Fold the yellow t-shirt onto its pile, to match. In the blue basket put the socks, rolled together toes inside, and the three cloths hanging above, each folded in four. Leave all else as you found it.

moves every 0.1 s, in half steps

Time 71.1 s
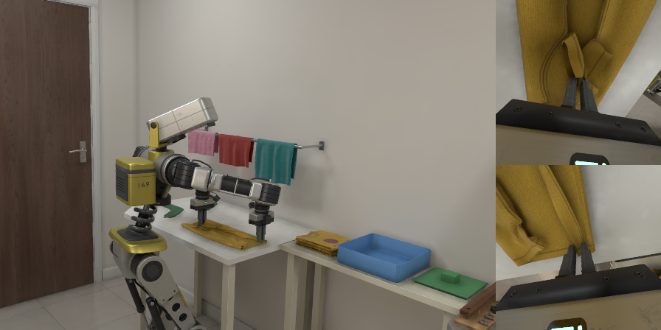C509 R521658716500600500571500570011e524588645 L451656759500600500429500430008e396595805

R491500489 L491502489
R487500489 L487500489
R485500489 L487500489
R487502487 L487500487
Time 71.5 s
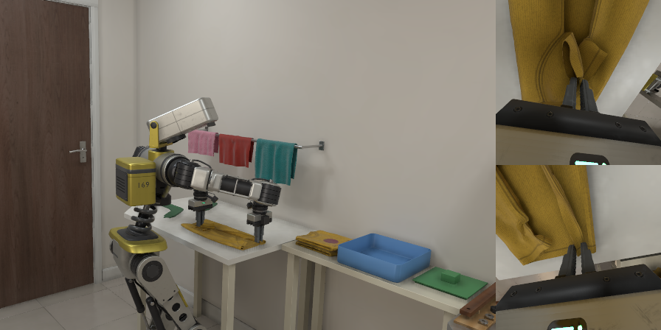C509 R518658714500600500571500570011e524588643 L449657757500600500429500430008e395596805

R487502485 L487500485
R487500487 L485500485
R487500487 L485500487
R487500487e501494490 L487500489
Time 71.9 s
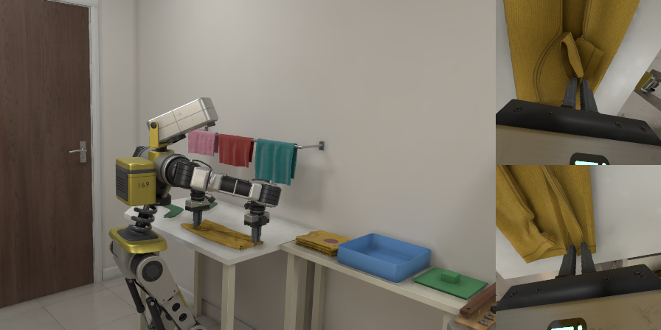C509 R516658711500600500571500570011e524588641 L446657754500600500429500430008e395597805

R487500487e501494490 L487500487
R487498487e501496490 L487500487
R485492487 L487492487
R487484487 L489482487
